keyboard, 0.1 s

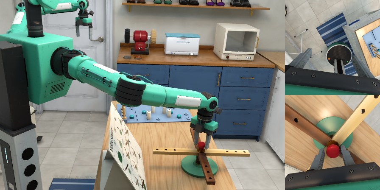R 292 694 1173, 0 100 0, 75 0 -66, 44. L -379 387 2017, 0 100 0, 80 0 -60, 110. Base. Camera 818, 1 37 93, 100 -4 0

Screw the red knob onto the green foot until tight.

R> r1 q10
